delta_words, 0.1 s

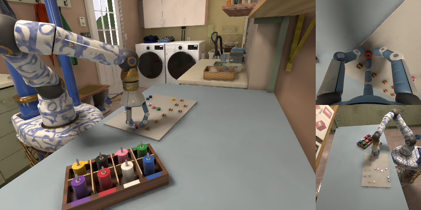R -105 340 609, 0 100 0, 28 0 96, 26, tips 0 -20 147, 19 11 146, -18 10 147. Base. Camera 365, -2 39 92, 100 5 0

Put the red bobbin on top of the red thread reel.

R down 2 tipaway 0 close 10t500506500i496497500m505497500 B500500500
